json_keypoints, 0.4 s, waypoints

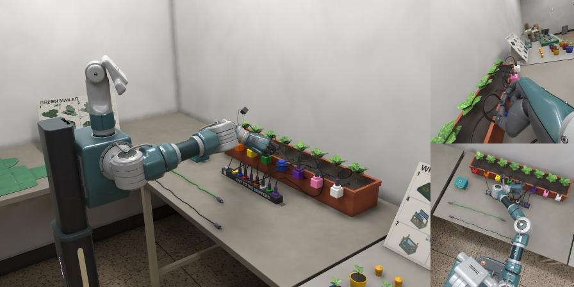R 766 -25 177, 83 -5 -56, -2 -100 6, 2, tips 17 35 106, 18 58 107, 7 45 63, -10 43 56, -22 42 50. Base. Camera -362 -1272 836, 52 78 -35, 83 -56 -4
{"arm": {"points": [666.8, -18.8, 244.1, 766.1, -13.9, 176.0, 765.7, -35.6, 177.4], "thumb": [17.4, 34.6, 105.7], "index": [18.4, 57.8, 107.3], "middle": [6.8, 44.9, 62.8], "ring": [-9.9, 43.0, 56.1], "little": [-21.7, 41.5, 50.4]}, "base": [0.0, 0.0, 0.000]}

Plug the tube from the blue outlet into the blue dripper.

{"arm": {"points": [687.4, -11.5, 212.0, 790.9, -14.8, 150.4, 789.1, -34.6, 151.7], "thumb": [21.1, 60.3, 88.6], "index": [24.4, 33.8, 89.3], "middle": [6.8, 44.2, 62.7], "ring": [-10.3, 42.4, 56.0], "little": [-21.3, 41.5, 50.3]}, "base": [0.0, -0.1, 0.000]}
